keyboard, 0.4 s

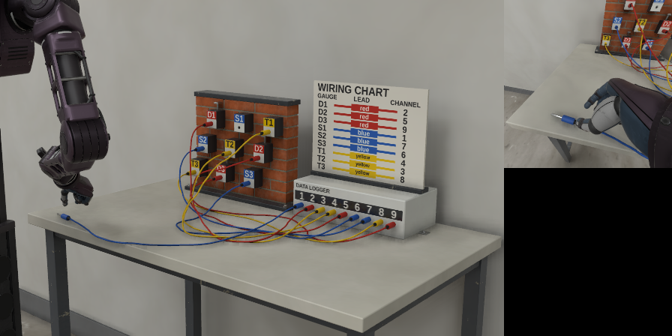R -471 503 1866, -40 81 43, 75 2 66, 11, tips 13 22 104, 13 56 105, 5 37 62, -9 34 55, -18 33 50. Base. Camera 561, 0 22 98, 100 0 0

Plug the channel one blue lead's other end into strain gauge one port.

> a1 f2 q1 l1
